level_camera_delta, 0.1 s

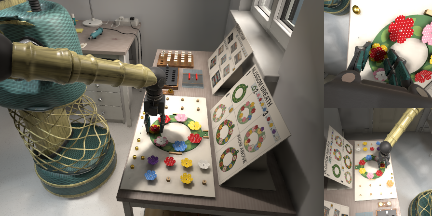R -27 648 712, 0 100 0, 99 0 -10, 46. Camera 694, 0 61 79, 100 0 0

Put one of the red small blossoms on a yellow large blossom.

R500500500500500500509
